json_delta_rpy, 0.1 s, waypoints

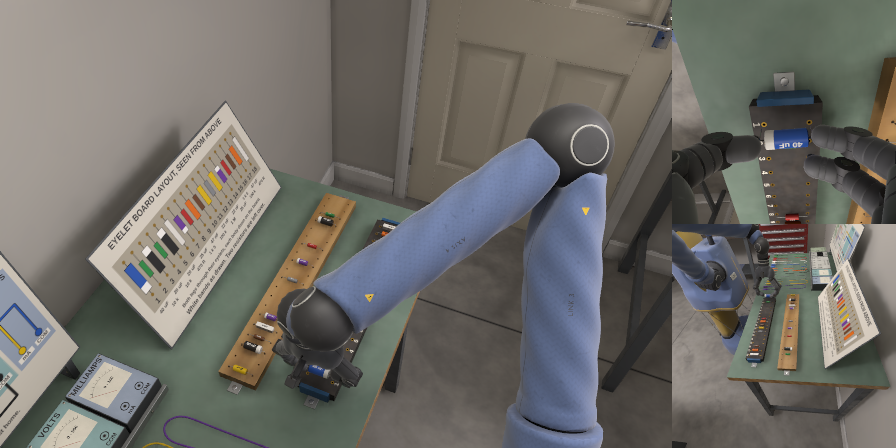R 496 -350 906, -1 -20 -98, 100 -8 1, 42, tips 0 -32 159, 15 34 160, -15 30 160. Base. Camera 232 147 1945, 28 -60 -75, -91 -42 0

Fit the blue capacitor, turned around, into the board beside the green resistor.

{"arm": {"position": {"x": 0.5, "y": -2.6, "z": -10.8}, "rotation": {"roll": 0.0, "pitch": -0.9, "yaw": -0.5}, "grip": 0.18, "thumb": {"thumb_x": 0.0, "thumb_y": 2.9, "thumb_z": -1.3}, "index": {"index_x": 0.0, "index_y": -5.8, "index_z": -2.3}, "middle": {"middle_x": 0.0, "middle_y": -0.1, "middle_z": 0.1}}, "base": {"forward": -0.3, "left": 0.6, "turn_left": 0.0}}
